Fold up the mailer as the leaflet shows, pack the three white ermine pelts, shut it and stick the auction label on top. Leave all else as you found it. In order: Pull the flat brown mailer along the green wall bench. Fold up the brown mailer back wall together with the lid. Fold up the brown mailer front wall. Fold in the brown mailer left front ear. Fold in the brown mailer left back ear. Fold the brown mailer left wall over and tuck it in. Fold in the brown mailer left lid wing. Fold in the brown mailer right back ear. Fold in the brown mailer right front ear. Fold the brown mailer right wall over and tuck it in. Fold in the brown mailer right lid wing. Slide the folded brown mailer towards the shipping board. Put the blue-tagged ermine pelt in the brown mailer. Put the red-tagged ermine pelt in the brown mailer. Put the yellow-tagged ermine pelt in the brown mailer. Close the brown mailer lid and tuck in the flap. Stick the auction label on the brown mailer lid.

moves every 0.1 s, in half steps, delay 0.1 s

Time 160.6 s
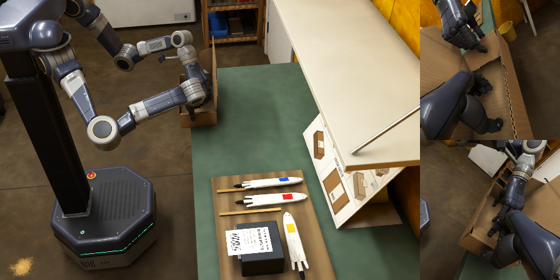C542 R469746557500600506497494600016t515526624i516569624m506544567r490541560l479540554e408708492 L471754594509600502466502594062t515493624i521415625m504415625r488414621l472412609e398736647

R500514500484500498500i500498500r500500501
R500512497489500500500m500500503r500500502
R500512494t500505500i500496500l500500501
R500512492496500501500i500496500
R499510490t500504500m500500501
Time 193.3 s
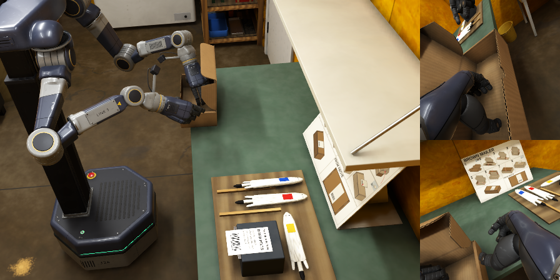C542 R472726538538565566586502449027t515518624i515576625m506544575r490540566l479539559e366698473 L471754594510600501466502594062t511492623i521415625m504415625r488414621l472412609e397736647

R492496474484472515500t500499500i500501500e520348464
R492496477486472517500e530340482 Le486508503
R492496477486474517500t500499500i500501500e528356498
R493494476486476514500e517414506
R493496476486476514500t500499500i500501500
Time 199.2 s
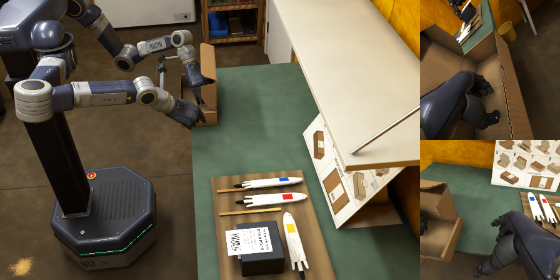C542 R467725526497589546598511486064t515492624i515599626m506544575r490540566l479539559e375656470 L472754594515599501469504595022t516465620i521431624m504425624r488420621l472419609e396736647

Rt500506501i500494501
Rt501519503i501479503m500500497r500501498l500500498
Rt501533502i502466501r500500497l500500497
Rt501534500i502469498m500500497r500500497 Lt500504500
Rt501525498i501481496m500500497r500500497l501501497
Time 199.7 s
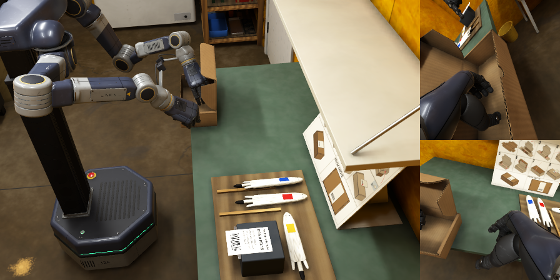C542 R467725525497590543599510487015t516523627i517563628m506544571r490540563l479539557e375656471 L473754593520598501472505596045t515483624i521423625m504423625r488421621l472420609e395737647

R496498501499500499500t501512498m500500497r500500497 L499500501500500497500
R496496499496498499500t499468498i498541498m500500504r500500504l500500504 L500500500501502496500t500499500r500503500l500503500
R497496497490496498500t499463499i498541500 L501502499502506490500t500492500i500503500m500502500
R497496497487496498500t499470498i499531499m500500502r500500502l500500502 L503502497502506487500t501481497i500509499m500505499
R497498500490496498500i500508498m500500502r500500501l500500501e501502499 L501502499t502472493i500514497m500508498
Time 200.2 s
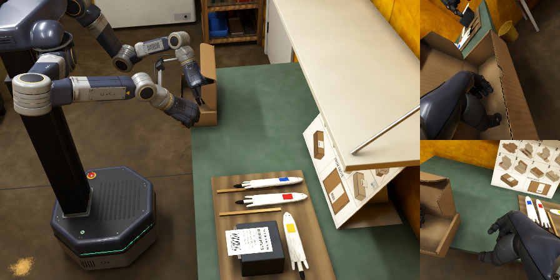C542 R466725524497592538599508488049t515504626i515592626m506544573r490540566l479539559e376653471 L474754593525597501474505597042t515481624i521424625m504424625r488424621l472422609e394737647

Rm500500501e499530493 L500502500500502497500t502477494i500513498m500508498
Rt500500499e497542491 Lt499511503i500497501m500500501r500503500l500503500
R496498499496500499500t500504501i500496501e499528496 L500500500500502494500
R494496497490496498500t500502500i500499500e501514499 L503500497500504489500t498517505i500494502m500499502r500505500l500504500
R496494499484494498500t500505500i500497500 L506504497503506486500t499508502
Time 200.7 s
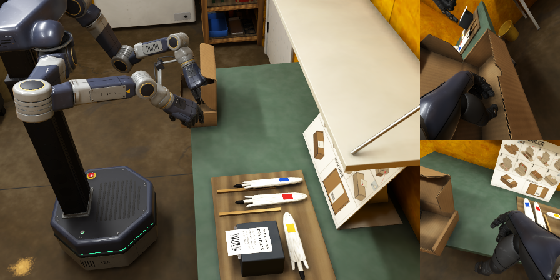C542 R466724524497594533599507490052t515501625i515593626m506544574r490540566l479539560e374660470 L474754592530595501477506597028t515472623i521430625m504428625r488427621l472425609e393738648

R496496499483494497500t500514500i500488501m500500498r500501498l500500499 L510506499503506486500
R497498497483492497500t500501499i500497499m499500500r500501500l501500500 L520508500500504492500t500504501i500501500
R497498497484492498500t500501495i500497495m500500501r500500501 L532508502t500503500
R497496497484494498500t500498492i500500492m500500501l500500501 L540508503
R499496496484494498500t500501493i500498492 L538508505
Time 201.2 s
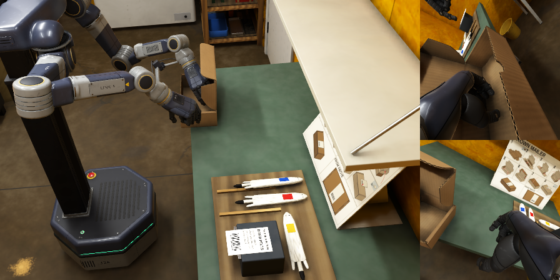C542 R465724522498598518600503496043t515507622i515586623m506544574r490540566l479539560e376655471 L480754591537593501480506598032t515477624i521430626m504430626r488430621l472427609e397736647

R497496497483494497500t500504492i500497492 L538506505
R494496497485494496500t500505495i500497496e500500500 L538506505
R496496496486492497500t500510497i501491499m500500498r500500498l500500498 L537506503
R497498494484492498500t500504493i500496493m500499500r500500499l501500500 L537506503
R499498499487496498500t500505499i500494498m500500499l501500499 L540506503
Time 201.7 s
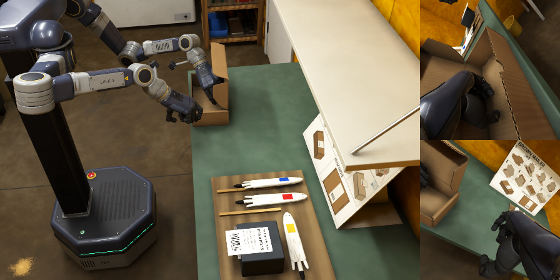C542 R465723519500600504600500502031t515516613i516578615m506544573r490540565l478539559e377653471 L491754591537593502480506598032t514477624i521430625m504430626r488430621l473428609e404731646

Rt499495500i499505499m500500501r500500501l500500501 L538506505t501501501
Rt500500501i500500499 L538506505
Rt501509498i502491496m500500498r500500498l500500498 L538506505t501500501
Rt501501497i501499497m500500501r499500500l501500500 L538508505
Rt500505498i500496499m500500499r500500499l500500499 L537508503t501500500
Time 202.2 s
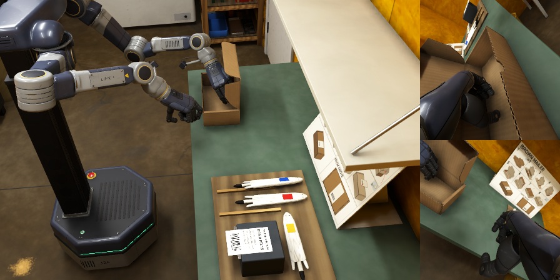C542 R465723519500600500600500503023t516520610i516573609m506544573r490540565l479539559e378653472 L501754592537593502480506598032t515477625i521430625m504430626r488430621l473428609e412724644

Rt500495498i499506499m500500502r500500501l500500501 L537508503
Rr500500501 L537508503
Rm500500501 L524508505
Rt500498499 L510508504
hold
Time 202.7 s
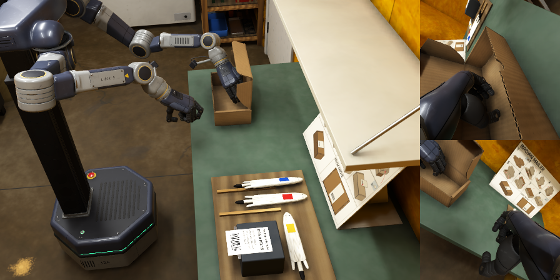C542 R465723519500600500600500503030t516516608i516578608m506543575r490540566l479539559e377653472 L510754592537593502480506598031t516476624i521430625m504430626r488430621l473427609e417717643

Lt500501500
hold
hold
R497498503
R496498501
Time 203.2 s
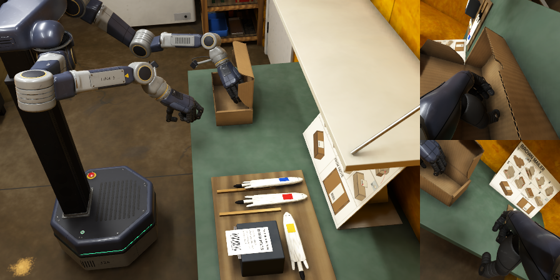C542 R465723519500600500600500503030t516516607i516578608m506543575r490540566l479539559e377653472 L510754592537593502480506598031t515476624i521430625m504430626r488430621l472427609e417718643

hold
hold
R514500506500516500500e525526498 L466480502
R528500509500532500500e548530501 L433454503t501502501
R531498512500538500500e563518511 L431430509499494501500t500501500
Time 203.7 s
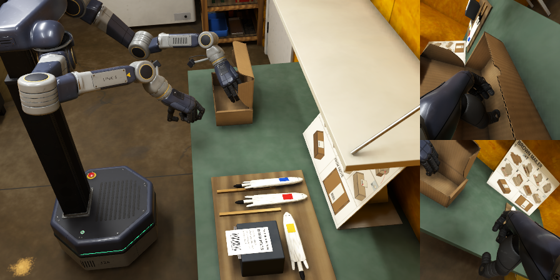C542 R469723520500600500599500487030t516516607i516578608m506543575r490540566l479539559e382656472 L502748592537593501480506598033t515478625i521430625m504430626r488430621l472427609e413723645

R531496512500538500500e563500517 L439422517497490503500t500501500i500498500m500498500r500498500l500498500
R532496510500538500500 L453434535494480508500
R532498510499536499500 L461456552493472513500t500502500i500497500m500497500r500497500l500497500
R532500510499536499500 L468470559491468514500
R532500510500538500500e565528527 L472476560490466515500t500502500i500498500m500498500r500498500l500498500
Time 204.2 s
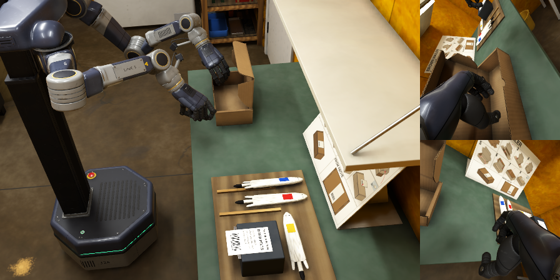C542 R477723522500600500590500457030t516516607i516578608m506543575r490540566l479539559e399657477 L491735602530595503461510591037t515479625i521427626m504427626r488427621l472425609e408728649

R532498510499538501500e565530529 L471478562491466514500t500502500r500498500
R531500512499538501500 L471480562490468513500t500503500i500498500m500498500r500497500l500498500
R531498512500538500500 L469482566490468513500i500498500l500498500
R531498512499536499500 L465482570493468513500t500503500i500497500m500497500r500498500l500497500
R532498510499536499500 L461484577494466511500
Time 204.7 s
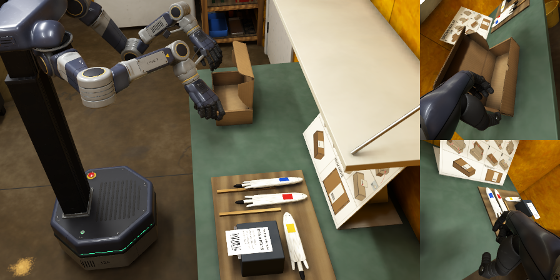C542 R488723525500600500566500425030t516516607i516578608m506543575r490540566l479539559e415661487 L481729621517599501431511571044t515483625i521424626m504424626r488423621l473421609e402732652

R531498509500538500500 L458486583494466511500t500502500i500498500m500497500r500498500l500498500
R531498509500538500500e549502550 L453490587496470510500
R532498510500536500500 L449494588498472507500t500502500i500498500r500497500l500498500
R532498510500536500500 L448496590498472507500t500502500
R528500509500534500500 L448496590498474507500t500503500i500497500m500498500r500498500l500497500
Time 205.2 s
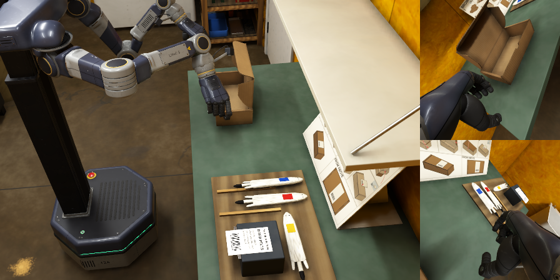C542 R496723527500600501539501408030t516516607i516578608m506543575r490540566l479539559e427663500 L469727643510600501414508550048t515485625i521422626m504421626r488421621l473419609e395737657

R517500506499522499500 L449498591501474507500t500502500i500498500l500498500
L449498591501474507500t500502500i500498500m500497500r500498500l500498500
R497498500 L446496588498474507500
L446496588498474507500t500502500i500498500m500498500r500497500l500498500
L448498590500474506500t500502500
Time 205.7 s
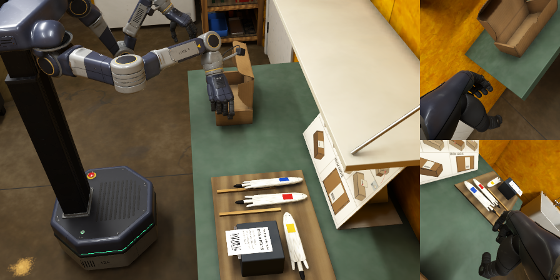C542 R499723528500600500529500404030t516516607i516578608m506543575r490540566l479539559e430664504 L455727668503600502404503527054t515487625i521419626m504418626r488418621l473416609e389739661

L450498590500474506500t500503500i500497500m500498500r500498500l500498500
L449496588498474507500i500498500
L449496588498474507500t500502500i500498500m500498500r500498500l500498500
L448496590500474506500e477494551
L448496590500474506500t500502500i500498500m500498500r500497500e459492567
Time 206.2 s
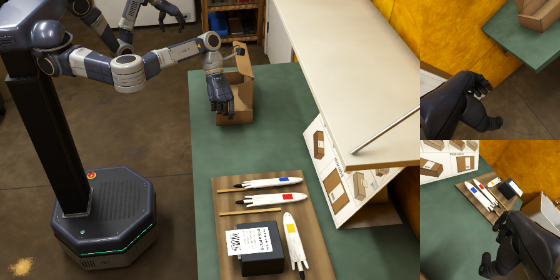C542 R499723528500600500530500404030t516516607i516578608m506543575r490540566l479539559e430664504 L440726695497600500400497499060t515491625i521416626m504416626r488415621l473413609e386738670

L448498590498474507500r500498500l500499500e458490566
L449498588498474507500t500503500i500497500m500497500r500498500l500498500e464488555
L449496588500474506500i500498500l500499500e470486546
L452496583500476506500l500499500e478486538
L469498549500486503500e488492522
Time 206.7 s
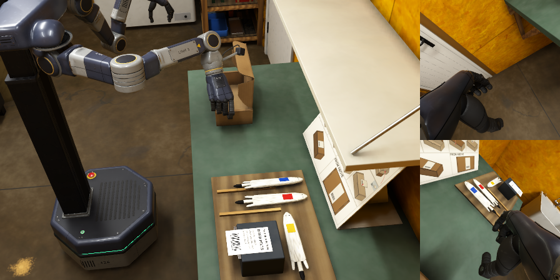C542 R499723528500600500530500404030t516516607i516578608m506543575r490540566l479539559e430664504 L427726717492600498403492477065t515493625i521413626m504413626r487413621l473411609e376735684

L490498515
hold
hold
hold
hold
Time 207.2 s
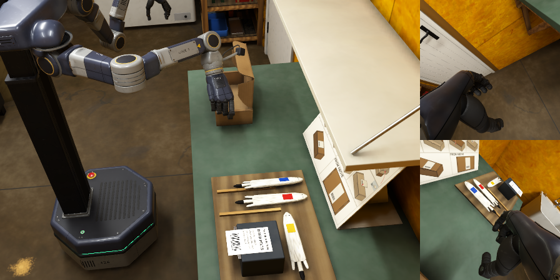C542 R499723528500600500530500404030t516516607i516578608m506543575r490540566l479539559e430664504 L426726719492600498403491476066t515494625i521413626m504413626r487413621l472410609e375735685

R496498499 L496498499
R497498497 L493498498
Le493498504
hold
hold
hold
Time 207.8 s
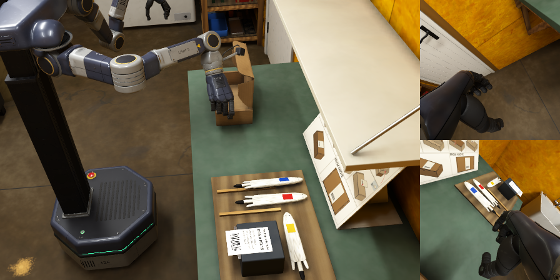C542 R499723528500600500530500405030t516516607i516578608m506543575r490540566l479539559e430664504 L426725719492600498403491476066t515494625i521413626m504413626r487413621l472410609e374735686

B504497498
B511490493
B520481487
B528472482
R504506490501500501500 B535465478
